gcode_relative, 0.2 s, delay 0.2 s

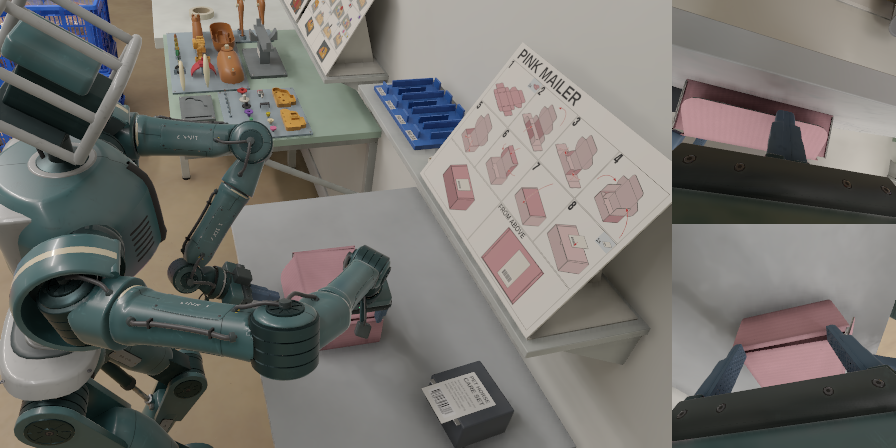R 503 -129 94, 1 26 -97, -100 3 0, 100. L 368 23 32, 86 0 -50, -2 100 -3, 0. Base. Camera 215 -849 981, 24 73 -64, 96 -26 6

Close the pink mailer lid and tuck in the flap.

T1 G91 G1 X0.3 Y0.4 Z-6.5
T2 G91 G1 X14.7 Y-0.1 Z0.8 A0.0 B0.1 C-0.6 S0.0
